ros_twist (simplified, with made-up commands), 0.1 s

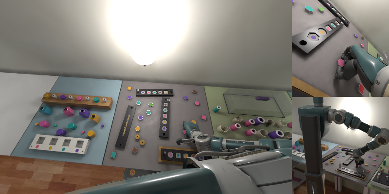R 277 -285 3, 0 0 -100, 99 -16 0, 18, tips 16 24 107, 17 69 108, 7 44 74, -10 40 66, -22 40 59. Base. Camera 119 -17 753, 52 -9 -85, -17 -99 0

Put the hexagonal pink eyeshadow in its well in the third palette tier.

twist: {linear: {x: -0.001, y: 0.002, z: -0.004}, angular: {x: 0.00, y: 0.00, z: 0.00}}
gripper: {position: 0.013}
thumb: {thumb_x: -0.008, thumb_y: -0.034, thumb_z: -0.009}
index: {index_x: -0.007, index_y: 0.005, index_z: -0.009}
middle: {middle_x: 0.000, middle_y: 0.000, middle_z: -0.011}
ring: {ring_x: 0.000, ring_y: 0.000, ring_z: 0.000}
little: {little_x: 0.009, little_y: 0.000, little_z: -0.011}
cmd_vel: {linear: {x: 0.000, y: 0.000}, angular: {z: 0.00}}
